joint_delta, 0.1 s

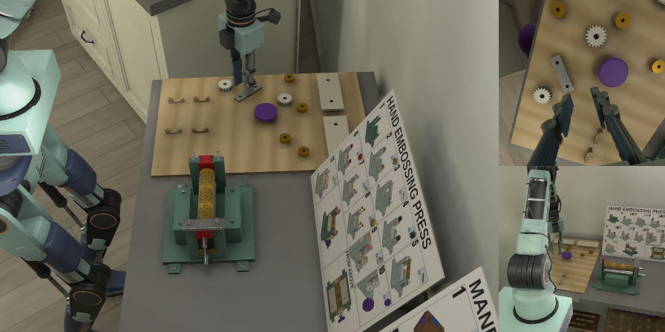R joints -9 40 8 93 -7 48 -17, 546 130 93, -2 0 -100, 59 -81 -1, 34. Torso joints 419. Base. Camera 575 -966 1046, -1 65 -76, 100 -2 -3

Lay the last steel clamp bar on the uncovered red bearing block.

R467534504474488486511500 B500500500
